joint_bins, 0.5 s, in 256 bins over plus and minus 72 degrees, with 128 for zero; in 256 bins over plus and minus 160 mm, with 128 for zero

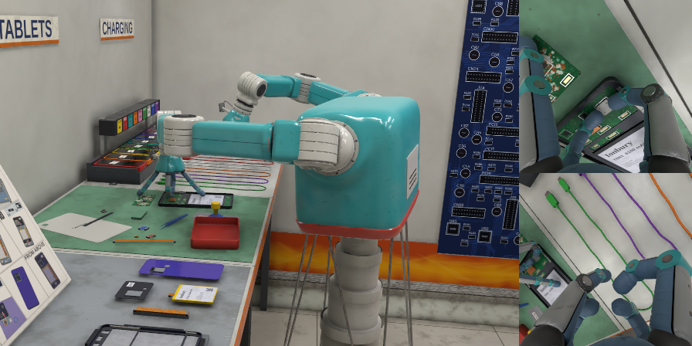R joints 88 58 -64 118 81 -84 -121, 468 -150 915, 33 12 -94, -87 -33 -35, 6, tips 0 0 123, 19 0 91, 0 19 91, -19 0 91. L joints 90 24 -76 65 -89 86 -10, 544 51 806, -2 -1 -100, 37 -93 1, 13, tips 0 13 111, 90 0 114, 0 -14 111, -92 0 113. Torso joints 320. Base. Camera -283 1464 1303, 35 -90 -25, -93 -38 4

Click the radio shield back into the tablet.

128 128 128 128 128 128 128 13 128 128 128 128 128 128 128 128 128 128 128 128 128 128 128 128 128 128 128 39 128 131 128 127 128 130 128 125 128 130 128 128 128 128 128 128
